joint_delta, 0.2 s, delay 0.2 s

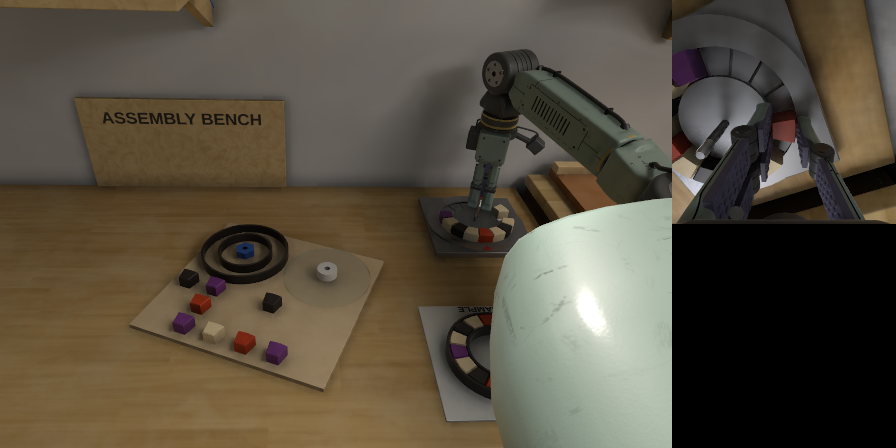R joints 36 99 -82 59 94 -102 -43, 869 -73 38, 0 0 -100, 92 -40 0, 21. Torso joints 611. Base. Camera 44 261 543, 82 -5 -57, -4 -100 3

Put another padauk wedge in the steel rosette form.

R501500500502500500501510
